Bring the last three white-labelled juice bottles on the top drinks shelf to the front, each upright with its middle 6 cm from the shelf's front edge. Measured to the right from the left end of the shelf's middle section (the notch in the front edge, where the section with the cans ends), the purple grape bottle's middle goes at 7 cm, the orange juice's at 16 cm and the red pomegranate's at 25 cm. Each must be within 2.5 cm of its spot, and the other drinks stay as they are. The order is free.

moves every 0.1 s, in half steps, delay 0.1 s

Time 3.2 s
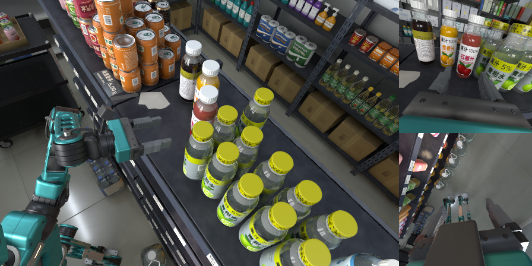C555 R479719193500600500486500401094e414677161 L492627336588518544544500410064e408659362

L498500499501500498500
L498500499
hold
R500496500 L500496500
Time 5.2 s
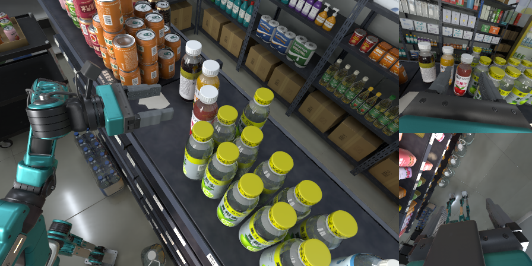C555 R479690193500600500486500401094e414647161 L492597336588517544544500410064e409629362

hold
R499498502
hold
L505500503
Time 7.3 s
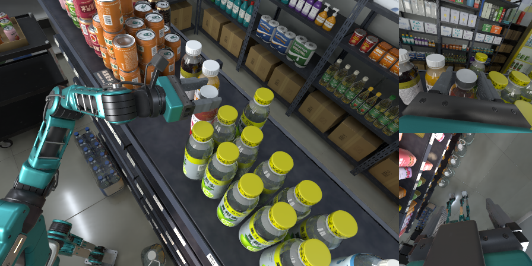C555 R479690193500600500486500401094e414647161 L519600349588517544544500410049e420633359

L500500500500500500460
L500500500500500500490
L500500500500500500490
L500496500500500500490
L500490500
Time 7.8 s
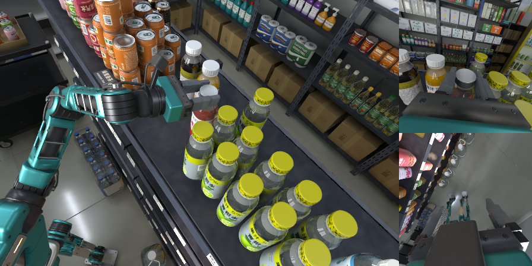C555 R479690193500600500486500401094e414647161 L519600349588517544544500410043e420632358

L498480499
L496476498
L496482498
L498490499
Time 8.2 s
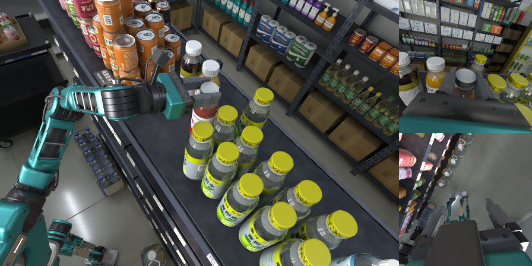C555 R479690193500600500486500401094e414647161 L519597349588518544544500410043e421631356

hold
hold
hold
hold
L498496499
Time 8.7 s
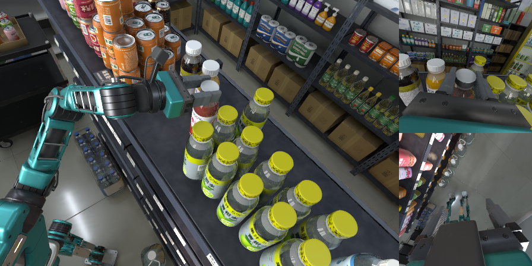C555 R479690193500600500486500401094e414647161 L519597349588518544544500410043e421631356

L496496498
hold
hold
hold
L489496495e500502504
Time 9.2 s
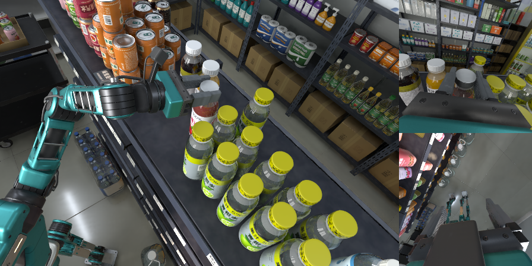C555 R479690193500600500486500401094e414647161 L519596349588518544544500410043e420631356

L477496488
L465498480
L456498475
L448496471
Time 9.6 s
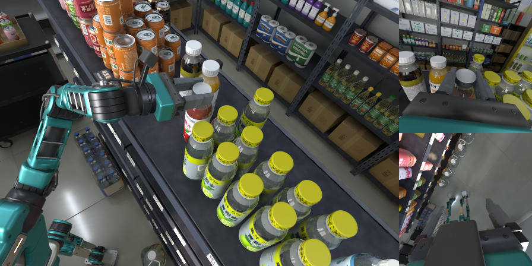C555 R479690193500600500486500401094e414647161 L512596345588517544544500410043e417631358

L440498467
L442500468
L451502473
L465508480
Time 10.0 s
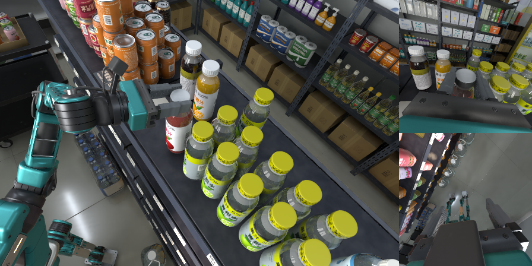C555 R479690193500600500486500401094e414647161 L500597338588517544544500410043e412629360

L478512486
L489514495
L496512498
hold
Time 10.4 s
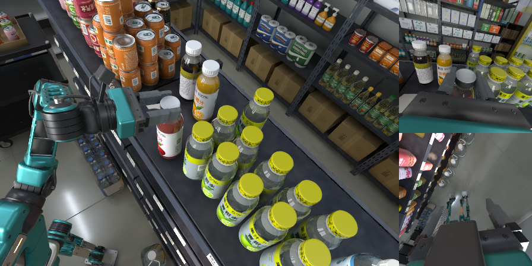C555 R479690193500600500486500401094e414647161 L497600336588517544544500410043e410630361

L498500499
hold
hold
L500500500500500500521
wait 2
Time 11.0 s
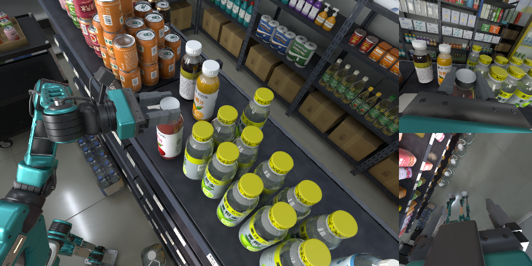C555 R479690193500600500486500401094e414647161 L497600336588517544544500410045e410630362

hold
hold
hold
L502498501
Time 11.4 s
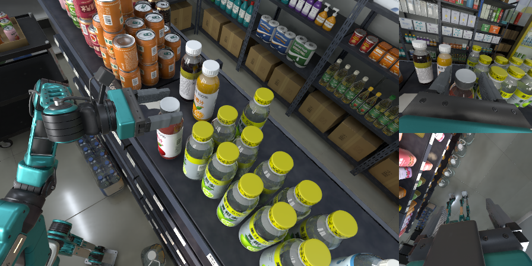C555 R479690193500600500486500401094e414647161 L497600336588517544544500410064e410630362

L502486501e507498495
L501472503e506494488
L500456509e503490481
L500448518500502500500
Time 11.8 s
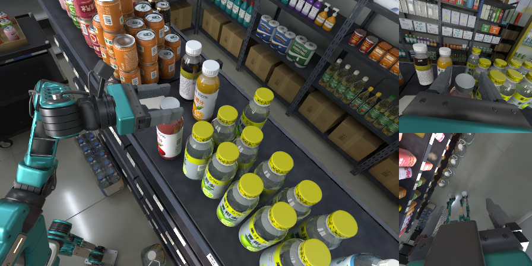C555 R479690193500600500486500401094e414647161 L497594337588517544544500410064e411628359

L500452531500504500500
L501464546500504500500
L505484561500506500500
L507502569501506498500
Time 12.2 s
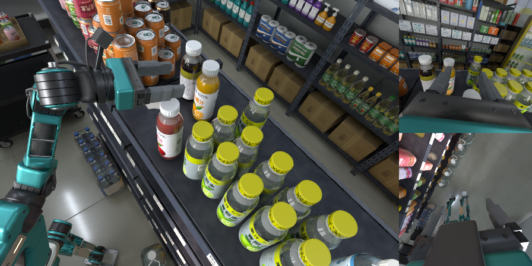C555 R479690193500600500486500401094e414647161 L497586347590518541541500409064e410629360

L510520573499506497500
L510534568500506500500
L513540554500506500500
L513540536500504500500
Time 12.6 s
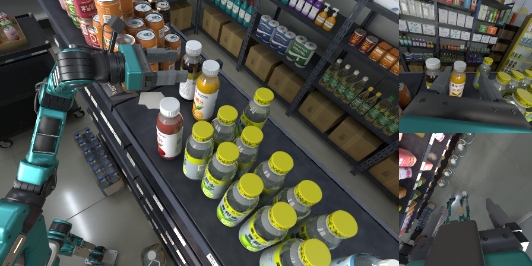C555 R479690193500600500486500401094e414647161 L500593361592517536537500407064e409637371

L512534520
L511522510
L504512505
L502504501
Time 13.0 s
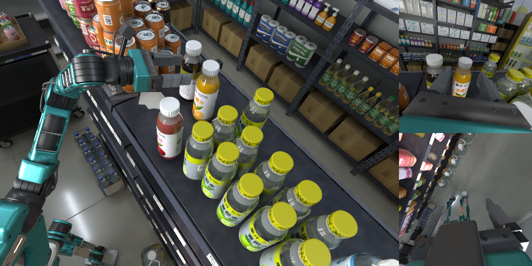C555 R479690193500600500486500401094e414647161 L502598364592518536536500407064e409641375

L500500500
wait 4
L502500501
hold
hold
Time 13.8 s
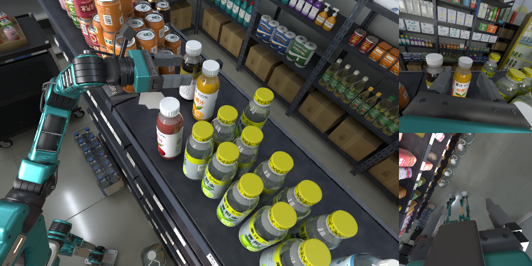C555 R479690193500600500486500401094e414647161 L502598364592518536536500407064e409641374

hold
L512504506
L529508513e518508500
L546510519
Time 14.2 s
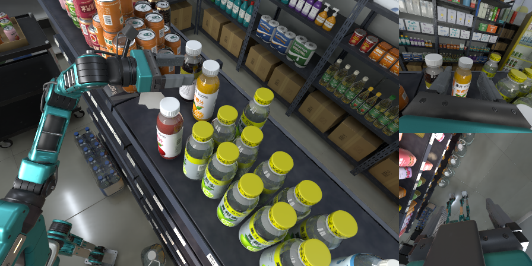C555 R479690193500600500486500401094e414647161 L505599366592518536536500407064e411641374

L556510522
L556506522
L553502520
L541500517
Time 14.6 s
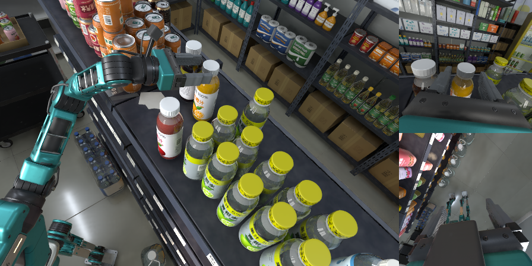C555 R479690193500600500486500401094e414647161 L517600371592518536536500407064e417641371

L529500510
L513500505
hold
hold
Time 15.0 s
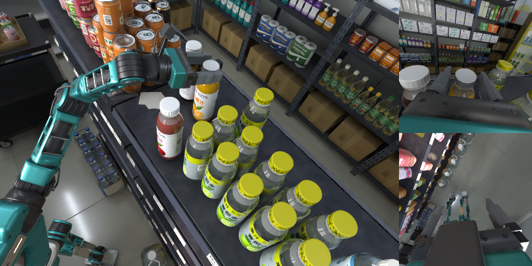C555 R479690193500600500486500401094e414647161 L521601372592518536536500407064e419640369

L499498502500500500460
L499498502500500500460
L500500500500500500460
L501500498500500500460
L500500500500500500460
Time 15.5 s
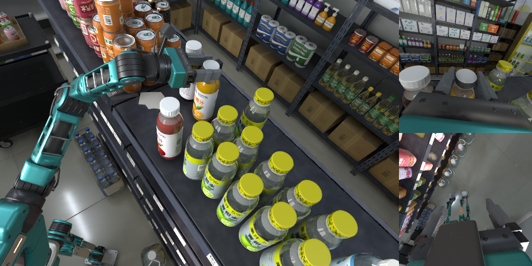C555 R479690193500600500486500401094e414647161 L521600372592518536536500407043e419640369

L500500500500500500490
L500500500500500500490
L500494500500500500490
L500488500
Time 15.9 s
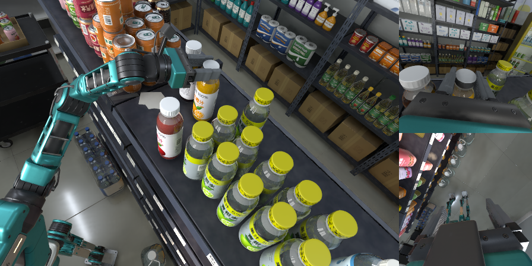C555 R479690193500600500486500401094e414647161 L521600372592518536536500407043e419640369

L498480499
L496476498
L497480496
hold
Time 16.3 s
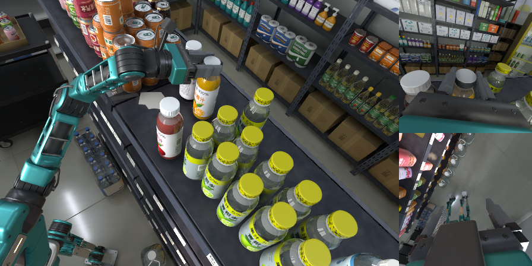C555 R479690193500600500486500401094e414647161 L521597372592518536536500407043e420638366

L498498499499500497500
hold
hold
hold
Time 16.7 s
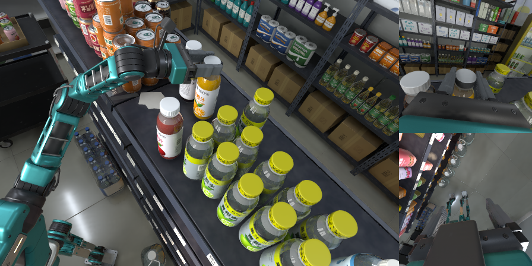C555 R479690193500600500486500401094e414647161 L521597372592518536536500407043e420638367

L498496499
L493496496
L480496490
L464496484
L451498477
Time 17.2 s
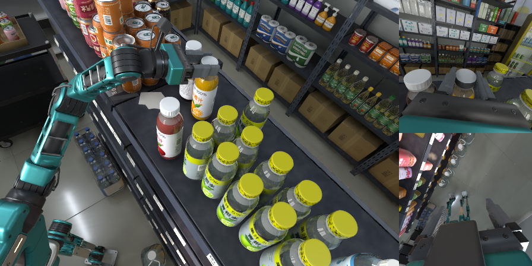C555 R479690193500600500486500401094e414647161 L517597370592517536536500407043e417638368

L440498469
L431498464e471506521
L423496461
L420496459
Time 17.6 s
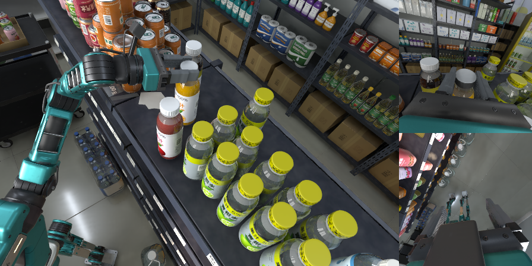C555 R479690193500600500486500401094e414647161 L503597363592517536536500407043e410640373

L423498461
L431500464
L445504472
L461510480
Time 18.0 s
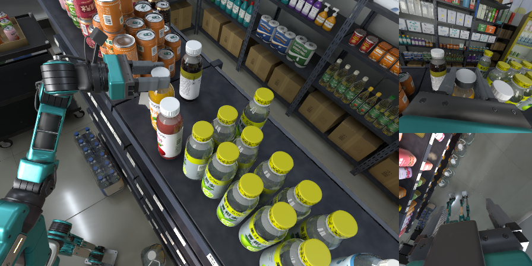C555 R479690193500600500486500401094e414647161 L487597355592517536536500407043e403640376

L477514488
L489514495
L498512499
hold
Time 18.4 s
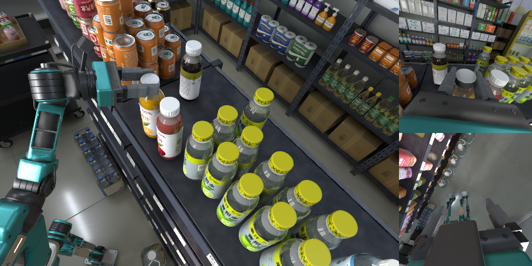C555 R479690193500600500486500401094e414647161 L484600354592517536536500407043e402641377

hold
hold
L500498500
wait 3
L498500499500500500521
hold
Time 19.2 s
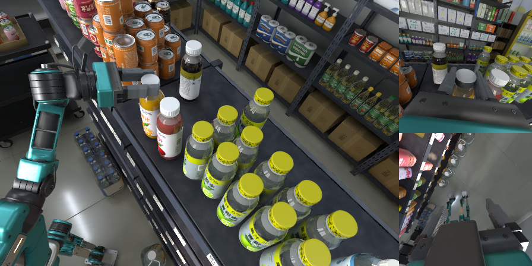C555 R479690193500600500486500401094e414647161 L484600353592518536536500407043e402641377

hold
hold
hold
hold
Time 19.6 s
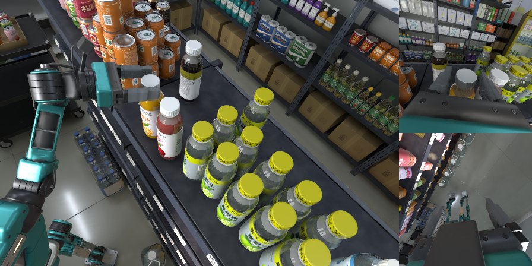C555 R479690193500600500486500401094e414647161 L484600353592518536536500407064e402641377

L502500501
L502488501
L501474503
L501460507
L503450517
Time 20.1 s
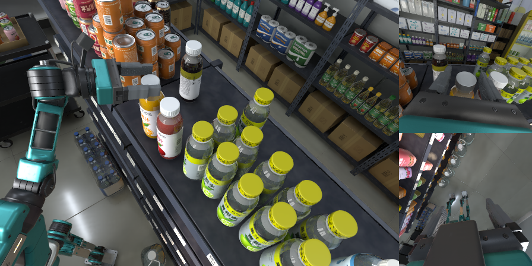C555 R479690193500600500486500401094e414647161 L484596354592518536536500407064e402638375

L505452530500496500500
L507462544
L508480558501494498500
L512498573501492498500
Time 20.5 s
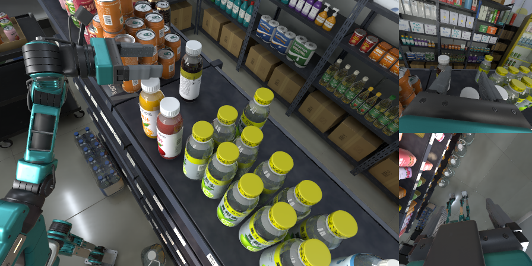C555 R479690193500600500486500401094e414647161 L485587362591518538538500408064e402636372

L514516577500492500500
L516532574500494500500e507536530
L517540558501494498500e508540533
L517542542500496500500
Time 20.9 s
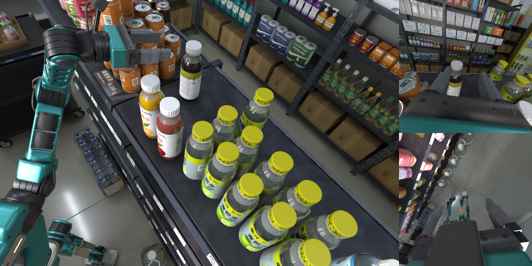C555 R479690193500600500486500401094e414647161 L489592378589518543543500410064e403643378

L514534525
L509524514
L506514505
hold
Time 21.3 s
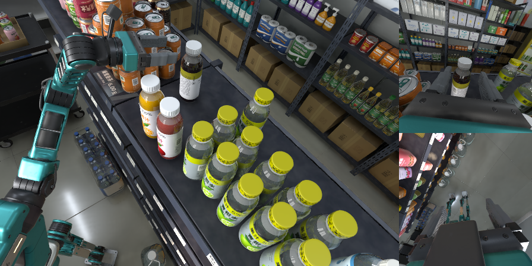C555 R479690193500600500486500401094e414647161 L491598383588518544544500410064e403647381

hold
hold
L512504506
L528506516
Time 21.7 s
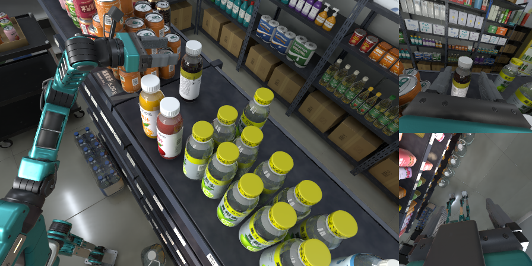C555 R479690193500600500486500401094e414647161 L493599384588518544544500410064e404647381

L543508522
L553508525
L553504527
L548502525
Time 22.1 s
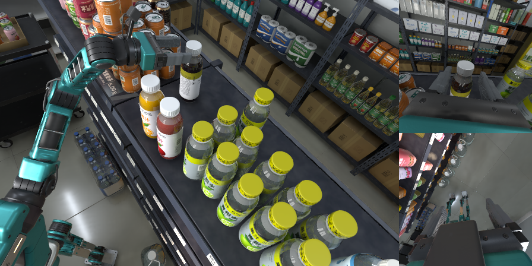C555 R479690193500600500486500401094e414647161 L505600390588518544544500410064e408646379

L537500519
L527500514501498498500
L512500506
L504500502
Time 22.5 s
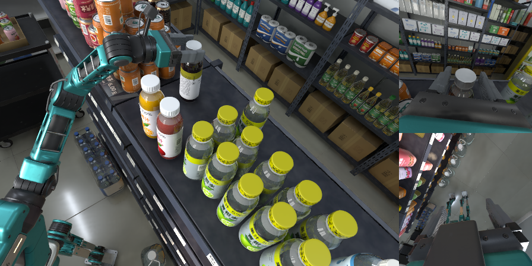C555 R479690193500600500486500401094e414647161 L510601392588517544545500411064e411644377

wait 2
L500500500500500500460
L500500500500500500460
L500500500500500500460
hold
L500500500500500500460
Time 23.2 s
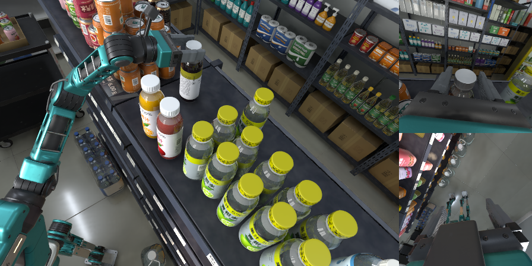C555 R479690193500600500486500401094e414647161 L510601392588517544545500411050e411644377

L500500500500500500460
L500500500500500500490
L500500500500500500490
L500496500500500500490
L501490498
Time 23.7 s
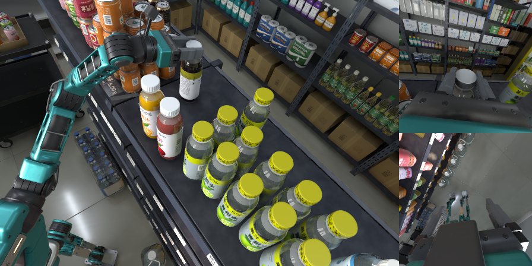C555 R479690193500600500486500401094e414647161 L510601393588518544545500411043e411644377

L499484497
L497476496
L496478498
L497486496
